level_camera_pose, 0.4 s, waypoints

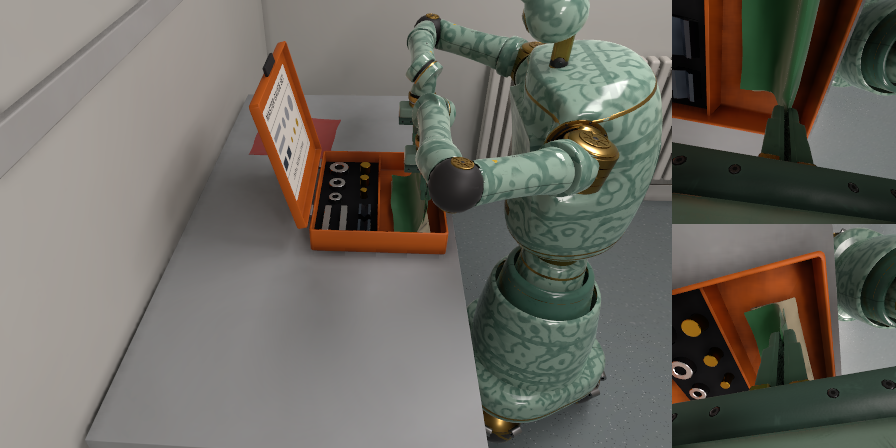R 204 732 1250, -1 100 0, 100 1 -8, 3. L 195 733 1025, 0 100 -1, 100 0 -7, 3. Base. Camera 861, -2 62 78, 100 2 0
R551683562499600500600501492003 L549683506500600499600500493003 B500500500

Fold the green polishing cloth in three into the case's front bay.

R555687562499600500600501492006 L553687506500600499600500491003 B500501500
